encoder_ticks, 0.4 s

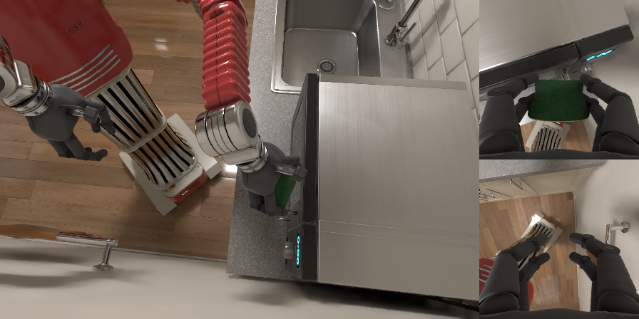R joints 117 27 -85 104 -68 95 -50, 423 -47 372, 8 7 -99, 64 -76 0, 33, tips 18 -25 146, 18 24 147, -18 25 147, -18 -24 147. L joints 107 16 -102 55 -99 80 -26, 742 188 305, 43 20 -88, 42 -91 0, 64, tips 18 40 147, 18 -40 147, -18 -41 146, -18 40 147. Torso joints 538. Camera 792 59 867, -28 17 -94, 63 77 -4
3374,2351,1075,3228,1278,3128,1474,33,18,-25,146,18,24,147,-18,25,147,-18,-24,147,3268,2233,885,2669,926,2956,1749,64,18,40,147,18,-40,147,-18,-41,146,-18,40,147,538

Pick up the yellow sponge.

3373,2351,1075,3227,1278,3128,1474,33,18,-25,147,18,25,147,-18,25,147,-18,-25,147,3297,2225,932,2532,988,2981,1507,64,18,40,147,18,-40,146,-18,-30,145,-18,30,146,538
